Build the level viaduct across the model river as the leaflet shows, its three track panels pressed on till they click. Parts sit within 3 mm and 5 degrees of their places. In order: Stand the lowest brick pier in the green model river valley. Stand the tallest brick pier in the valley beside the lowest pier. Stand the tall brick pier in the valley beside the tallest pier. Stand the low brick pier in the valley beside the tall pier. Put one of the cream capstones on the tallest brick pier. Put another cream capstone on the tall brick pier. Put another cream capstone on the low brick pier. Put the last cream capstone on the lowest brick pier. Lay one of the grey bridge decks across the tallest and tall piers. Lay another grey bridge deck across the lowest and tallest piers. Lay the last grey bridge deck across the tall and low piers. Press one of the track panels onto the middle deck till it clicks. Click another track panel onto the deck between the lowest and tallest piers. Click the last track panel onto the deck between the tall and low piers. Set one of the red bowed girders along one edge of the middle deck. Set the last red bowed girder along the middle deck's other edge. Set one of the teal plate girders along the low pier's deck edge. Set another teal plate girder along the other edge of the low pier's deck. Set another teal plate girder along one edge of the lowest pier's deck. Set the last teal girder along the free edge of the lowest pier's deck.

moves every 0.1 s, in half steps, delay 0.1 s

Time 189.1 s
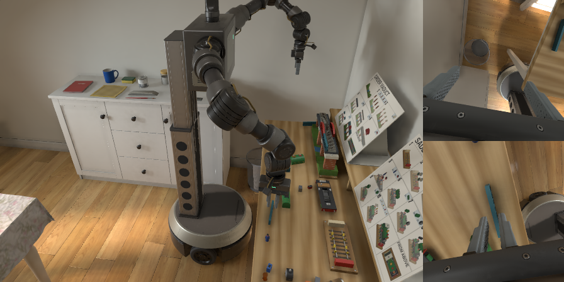C533 R555715466500600500404500529018e511603456 L630665700500600500480500402110e589561732

R499518504
R501530504
R501536504
R500532502
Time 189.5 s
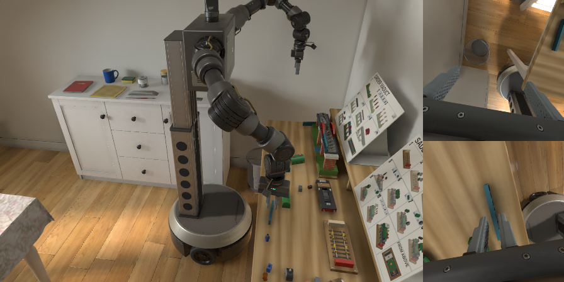C533 R554718467500600500404500529018e512605456 L629665700500600500480500402110e589561732

R500520502
R498510500
hold
hold
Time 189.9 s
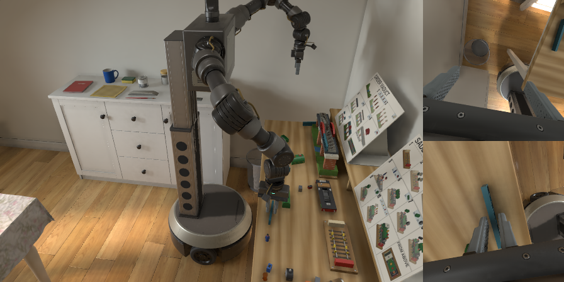C533 R554723467500600500404500529018e515607457 L630665700500600500480500402110e589561732

R500500500500500500482
hold
hold
hold
hold
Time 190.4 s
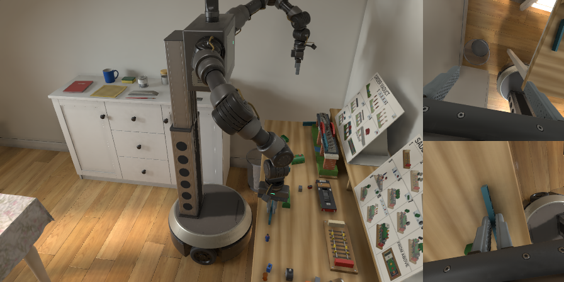C533 R554723467500600500404500529007e515607457 L630665700500600500480500402110e589561732

hold
hold
hold
R500484500
R502464502
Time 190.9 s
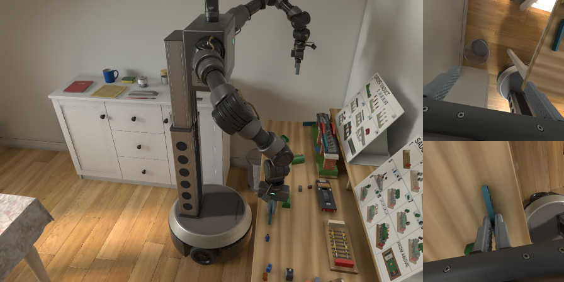C533 R554723467500600500404500529007e515607457 L630665700500600500480500402110e589561732

R508438507e486466493
R518422517
R540428535500498500500
R560442553
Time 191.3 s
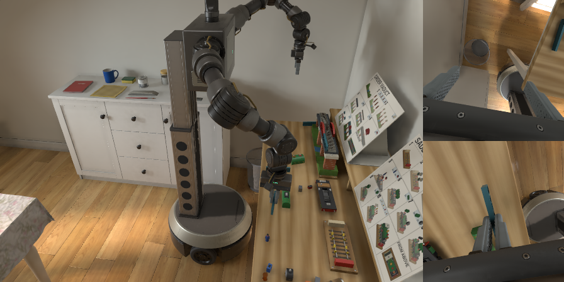C533 R557709469501600500404501529007e512601456 L629665700500600500480500402110e590561732

R575458564500496502500
R580466569
R577470568500498500500
R577470568500498500500e587488535
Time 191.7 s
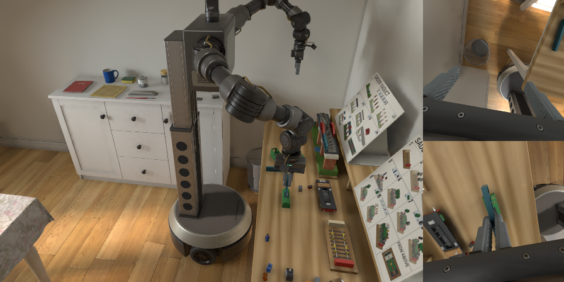C533 R573701483500600500404500527007e525599459 L630665700500600500480500402110e589561732

R575468568500498500500e586484539
R577468568500496500500e587484545
R577470568e579488547
R577470568500498500500e576488552
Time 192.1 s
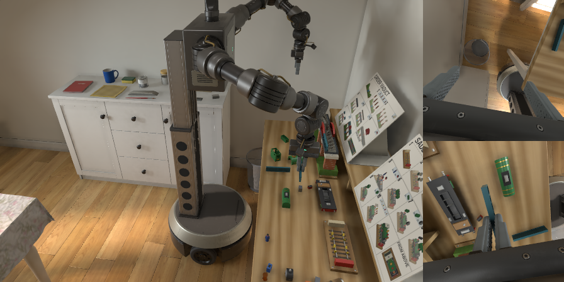C533 R589694497500600500403500525007e542596467 L629665700500600500480500402110e590561732

R575470568500498500500e577486555
R577468568500496500500e574482562
R577470568
R578470570500498498500
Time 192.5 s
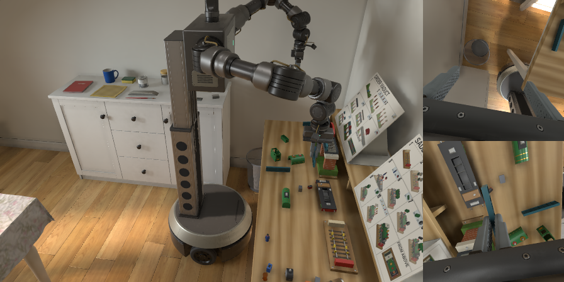C533 R608687513499600500403499523007e562592483 L629665700500600500480500402110e589561732

R578474570500496498500
R577482568
R580488569
R580494569500498500500
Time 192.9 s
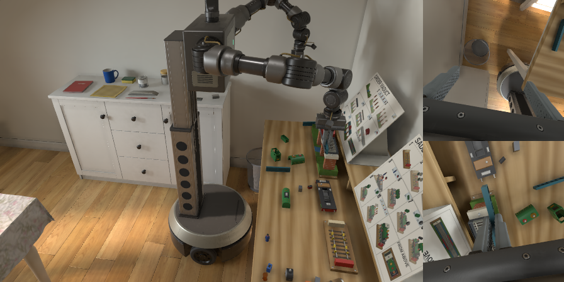C533 R622683526500600500402500521007e572591495 L630665700500600500480500402110e589561732

R577504568
R568514559500498498500
R543526538
R517530513500498498500
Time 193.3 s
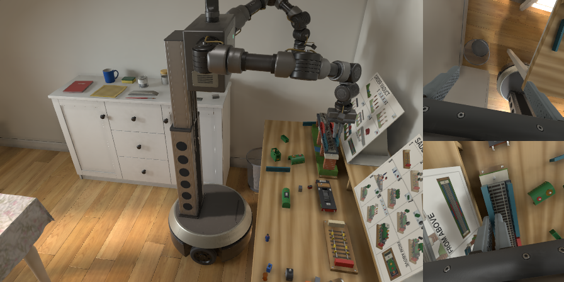C533 R638684540500600500402500520007e584593517 L630665700500600500480500402110e589561732

R504520499
R499508496
hold
hold
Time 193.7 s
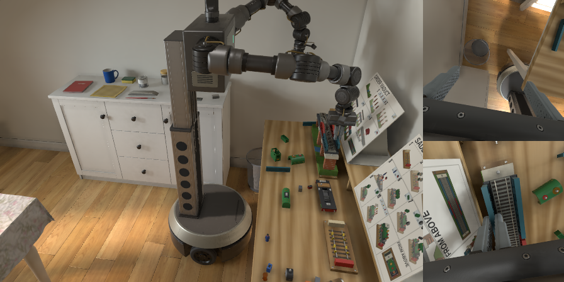C533 R639688540500600500402500519007e585597522 L629665700500600500480500402110e589561732

R498504502
R498510500
R498518498
R498522498
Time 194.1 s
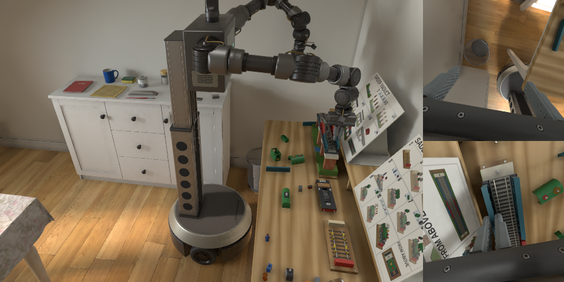C533 R639690541500600500402500519007e585597522 L630665700500600500480500402110e589561732

R498516500
R500508502
R500502502
hold
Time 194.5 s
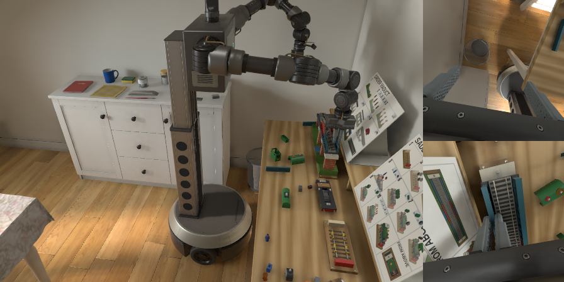C533 R639692541500600500402500519007e585600522 L630665700500600500480500402110e589561732

hold
R500502498500500502511
hold
R500500500
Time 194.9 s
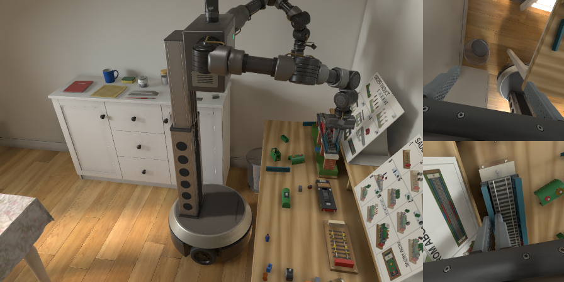C533 R639693541499600500402499519018e585600523 L630665700500600500480500402110e589561732

hold
hold
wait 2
R500482500
R496464499500498498500e498468482
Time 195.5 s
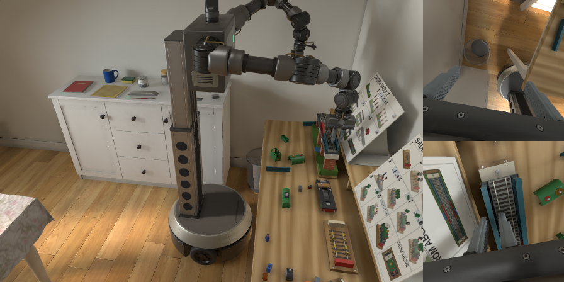C533 R639692541499600500402499519018e585600523 L630665700500600500480500402110e589561732

R479450496500488498500e489454459
R456450495500472500500e480454445
R431468492500452502500e474460432
R414494489500436500500
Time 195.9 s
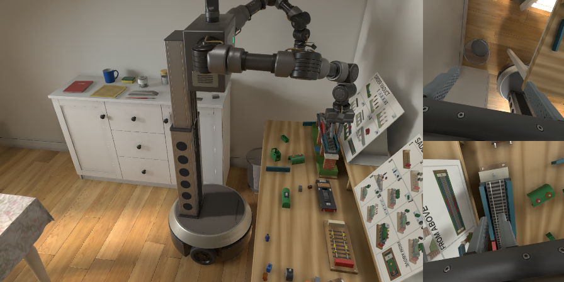C533 R634683541500600500400500509018e583592515 L630666700500600500480500402110e589561732

R406516489500430502500
R404526489500428502500
R404540491502428502500
R406554491502430502500
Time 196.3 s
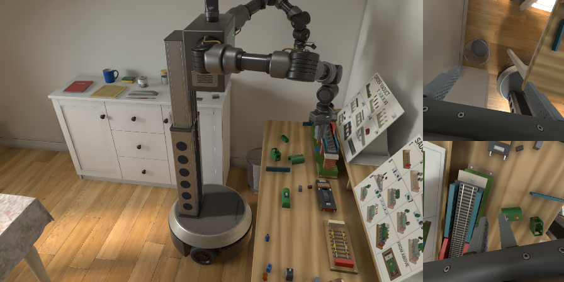C533 R615685538500600499408500461018e576588501 L630665700500600500480500402110e590561732

R406560491500432500500
R404562489500430500500e477526468
R406562489500430500500
R408560491500432502500
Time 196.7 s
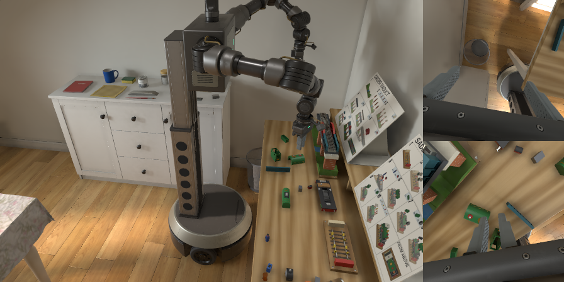C533 R595697536501600500440500420018e570594492 L630665700500600500480500402110e589561732

R417556493500438502500
R433550493500448500500e475552477
R454546495500466500500e476554481
R473538497500482500500e486538491
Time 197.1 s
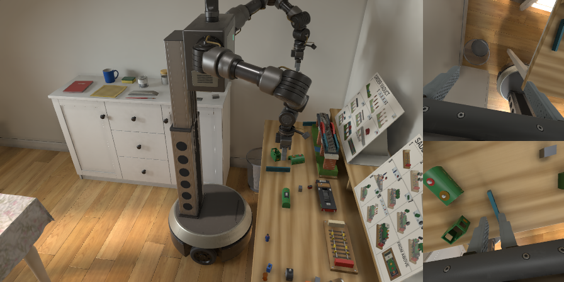C533 R576711535500600500485500401018e564606486 L630665700500600500480500402110e590561732

R489522498
hold
hold
hold
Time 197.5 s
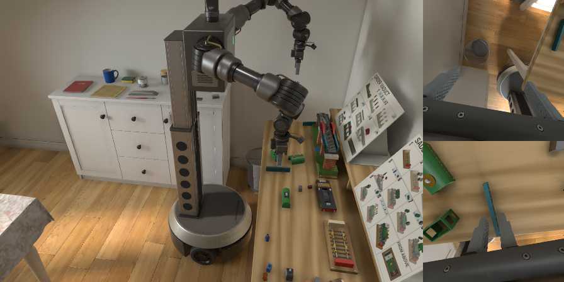C533 R574715534500600500489500401018e564608486 L630665700500600500480500402110e590561732

R500508500
R500520502
R500532502
R500536502
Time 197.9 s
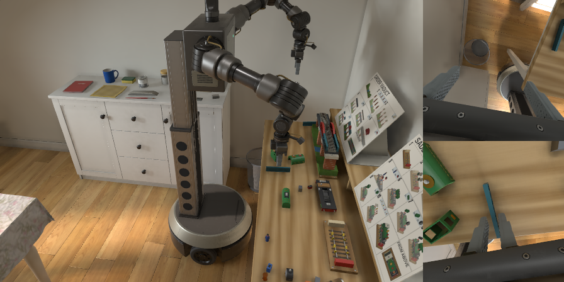C533 R574716534500600500489500401018e564610487 L629665700500600500480500402110e590561732

R500530500
R498522500
hold
hold
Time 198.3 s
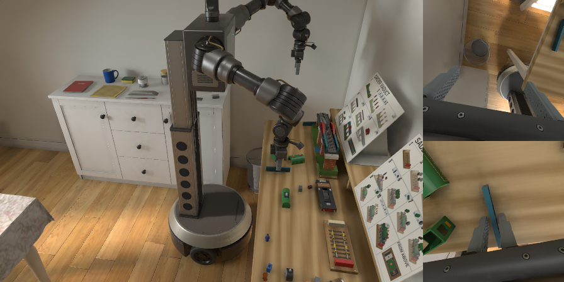C533 R574723535500600500489500401018e564614488 L630665700500600500480500402110e590561732

R500500500
R500500500502500500482
hold
hold
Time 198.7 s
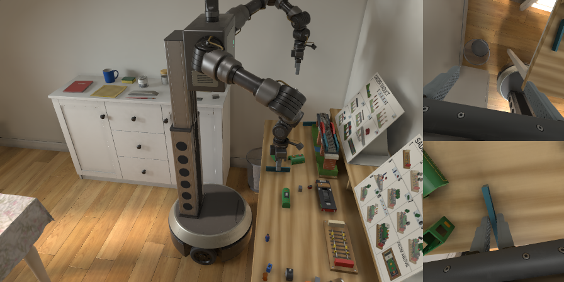C533 R574723535500600500489500401008e563615488 L630665700500600500480500402110e590561732

R500500500
hold
hold
R500488500
R500472500
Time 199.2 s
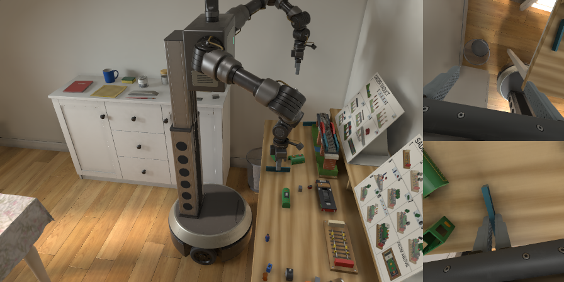C533 R574723535500600501489501401007e563615487 L630665700500600500480500402110e590561732

R500452500498500500500
R498440500
R498446500
R500464500
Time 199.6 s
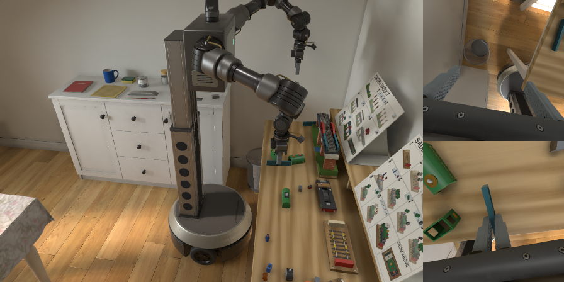C533 R574713535500600500489500401007e563609486 L630665700500600500480500402110e590561732

R500482500
hold
hold
hold
R500500500 B500500503
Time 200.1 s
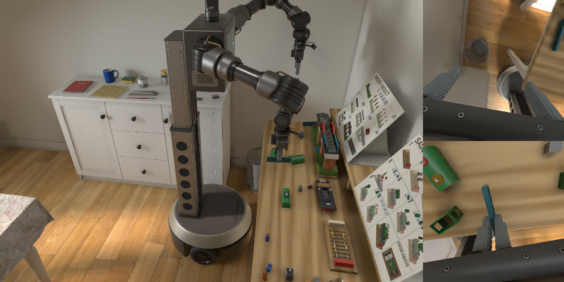C533 R574709535500600500489500401007e564605485 L630665700500600500480500402110e590561732

B500500511
B500500525
R500500502 L499500504 B500500538
B500500549
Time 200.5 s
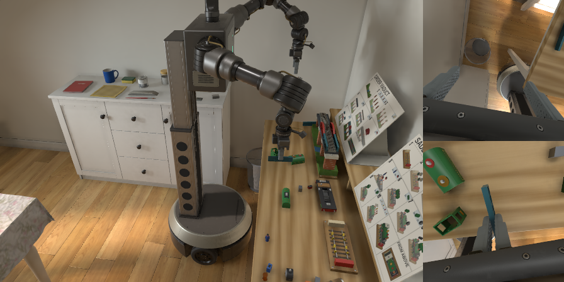C533 R577709537500600500493500400007e568605488 L627665704500600500484500401110e585561735

R501498504 B500500558
L498500502 B500500567
R500500502 B500500571
L498500500 B500500574
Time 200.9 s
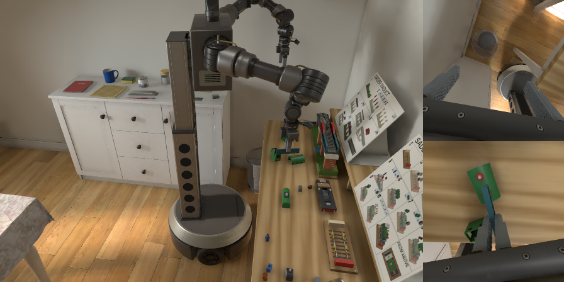C533 R591709557500600500512500401007e595605509 L606665731500600500504500400110e556561754

L498500500 B500500575
B500500575
B500500570
B500500564
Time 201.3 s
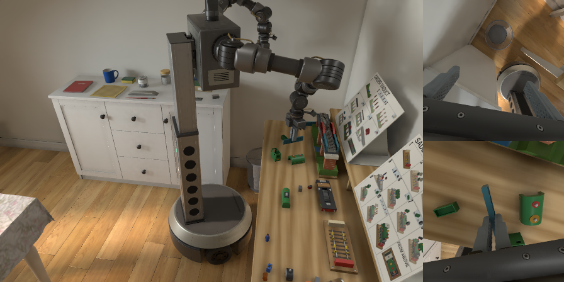C533 R601709578500600500532500405007e612605529 L581665752500600500523500403110e531561764

B500500557
B500500547
R500500498 L502498498 B500500535
B500500522
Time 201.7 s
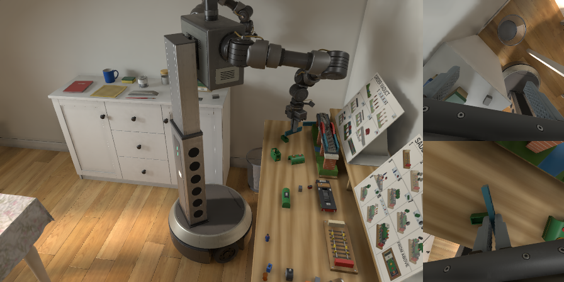C533 R606709598500600500548500412007e625605552 L555665765500600500540500408110e504561769

R501500496 L504498497 B500500510
Re502494498 L505498495
hold
hold
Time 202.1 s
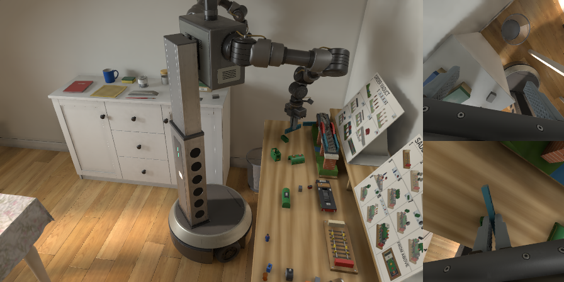C533 R606709603500600500552500414007e628605557 L550665768500600500544500410110e498561769

L498502502
R498498500
hold
hold
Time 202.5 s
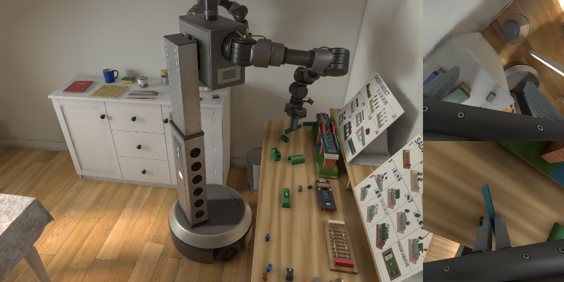C533 R606709603500600500552500414007e628605557 L550665768500600500544500410110e499561769

L500498498
hold
hold
R508490500500492500500
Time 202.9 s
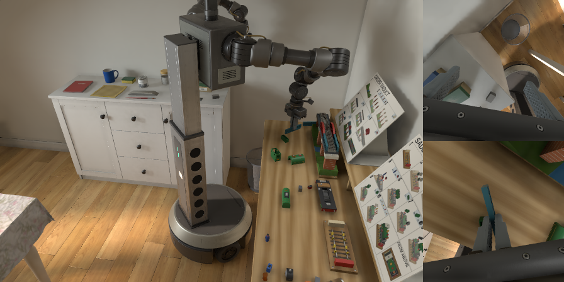C533 R606709602500600500552500414007e628604557 L550665767500600500544500410110e499561769

R522480499500484500500
R543464499500470500500
R561450498500456500500
R571440497500448500500
